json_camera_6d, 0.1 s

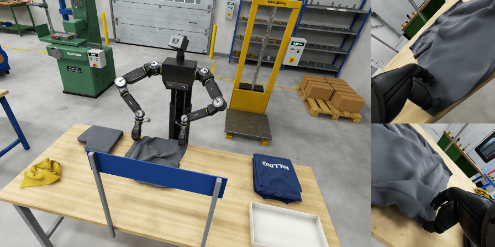R -386 119 1715, -7 80 60, -20 58 -79, 36, tips 13 15 104, 18 64 105, 4 64 105, -11 64 102, -23 66 92. L -41 157 1705, -7 80 60, 21 -58 79, 36, tips 13 -15 104, 18 -63 105, 3 -64 105, -11 -64 102, -23 -66 92. Base. Camera 1155, 7 -81 -58
{"right": {"position": [-0.386, 0.119, 1.715], "rotation": [0.977, 0.176, -0.124, -0.205, 0.581, -0.788], "gripper": 0.036, "thumb": [0.013, 0.015, 0.104], "index": [0.018, 0.064, 0.105], "middle": [0.004, 0.064, 0.105], "ring": [-0.011, 0.064, 0.102], "little": [-0.023, 0.066, 0.092]}, "left": {"position": [-0.041, 0.157, 1.705], "rotation": [-0.975, -0.179, 0.129, 0.210, -0.579, 0.788], "gripper": 0.036, "thumb": [0.013, -0.015, 0.104], "index": [0.018, -0.063, 0.105], "middle": [0.003, -0.064, 0.105], "ring": [-0.011, -0.064, 0.102], "little": [-0.023, -0.066, 0.092]}, "base": [0.000, 0.000, 0.000]}

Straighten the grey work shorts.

{"right": {"position": [-0.386, 0.121, 1.716], "rotation": [0.977, 0.175, -0.124, -0.205, 0.581, -0.788], "gripper": 0.037, "thumb": [0.013, 0.014, 0.105], "index": [0.018, 0.064, 0.105], "middle": [0.004, 0.064, 0.105], "ring": [-0.011, 0.064, 0.102], "little": [-0.023, 0.066, 0.092]}, "left": {"position": [-0.040, 0.158, 1.706], "rotation": [-0.975, -0.178, 0.129, 0.210, -0.579, 0.788], "gripper": 0.036, "thumb": [0.013, -0.015, 0.104], "index": [0.018, -0.063, 0.105], "middle": [0.003, -0.064, 0.105], "ring": [-0.011, -0.065, 0.102], "little": [-0.023, -0.066, 0.092]}, "base": [0.000, 0.000, 0.000]}
